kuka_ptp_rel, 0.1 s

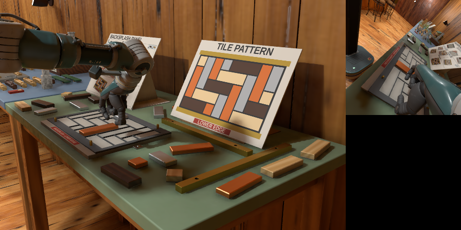R joints 75 60 -86 75 124 -78 -90, 520 -283 921, -2 2 -100, -14 99 3, 27, tips 17 18 107, 16 76 108, 6 44 74, -10 40 66, -21 39 60. Torso joints 718. Base. Camera 198 -1197 1232, 47 83 -29, 87 -50 -2

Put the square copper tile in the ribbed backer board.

PTP_REL {A1 1.42, A2 0.11, A3 -1.39, A4 -3.87, A5 1.21, A6 -2.62, A7 -3.54}
GRIP(27.3)
SET_torso({t1 -3.4})
